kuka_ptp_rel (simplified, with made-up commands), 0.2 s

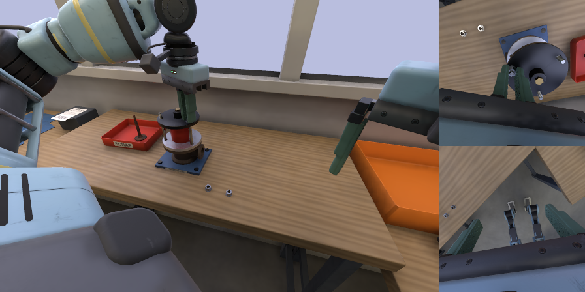R joints 153 9 -84 87 119 -101 82, 431 17 207, 0 0 -100, 0 -100 0, 110. L joints 1 112 55 108 114 -104 -142, 426 400 165, 0 0 -100, -4 100 0, 12. Torso joints 321. Camera 202 63 358, 57 58 -58, 71 -70 0

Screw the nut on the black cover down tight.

L: PTP_REL {A1 -0.80, A2 0.13, A3 0.85, A4 -0.12, A5 -0.19, A6 -0.51, A7 -17.33}
L: GRIP(22.4)
